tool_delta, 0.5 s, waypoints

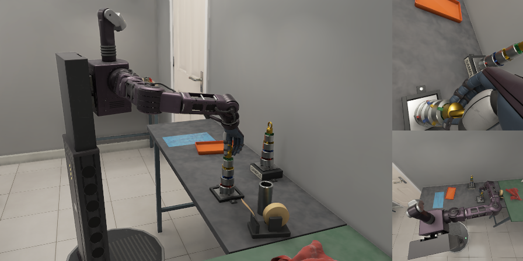R 122 500 1149, -14 96 -24, 49 28 83, 20, tips 12 22 105, 18 54 105, 3 55 105, -10 49 102, -23 51 91. Base. Camera 1478, 0 34 94, 100 -1 0

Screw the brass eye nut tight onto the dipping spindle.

R499502500500530603485t503520493i500492497m501494498r500500500l500500500 B500500500
